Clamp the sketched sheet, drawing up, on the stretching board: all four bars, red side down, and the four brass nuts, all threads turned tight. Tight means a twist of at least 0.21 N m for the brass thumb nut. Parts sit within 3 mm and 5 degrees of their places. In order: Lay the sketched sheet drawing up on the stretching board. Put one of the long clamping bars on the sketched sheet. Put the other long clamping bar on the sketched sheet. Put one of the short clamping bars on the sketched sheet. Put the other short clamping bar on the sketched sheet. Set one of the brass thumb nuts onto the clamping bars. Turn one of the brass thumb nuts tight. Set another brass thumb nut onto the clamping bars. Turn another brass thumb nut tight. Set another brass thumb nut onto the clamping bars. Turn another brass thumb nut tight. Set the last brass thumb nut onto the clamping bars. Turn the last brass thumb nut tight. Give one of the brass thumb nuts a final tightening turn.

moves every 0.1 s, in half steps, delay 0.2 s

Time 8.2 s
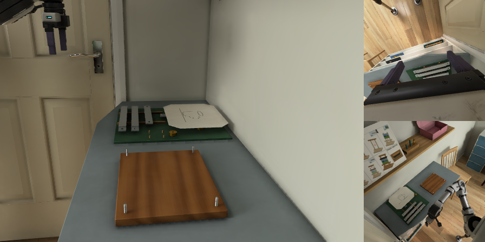C520 R395532522501600500494500600110e404493433

hold
B502498501
B508493502
B516485505
B523478507
B530471509
B535467510
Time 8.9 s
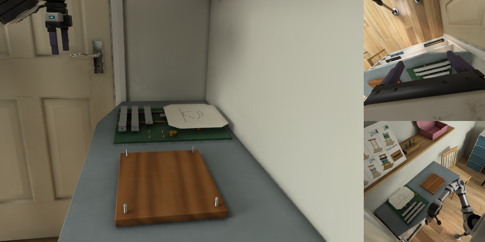C520 R401532518501600500493500600110e411493430

B539464512
B541462513
B542461513
B540462512
B538464511
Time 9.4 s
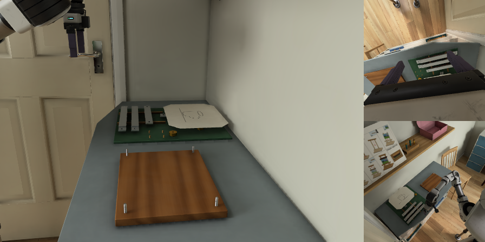C520 R421532506501600500488500599110e435493418

B534468510
B528474509
B521480507
B514487505
B506494502
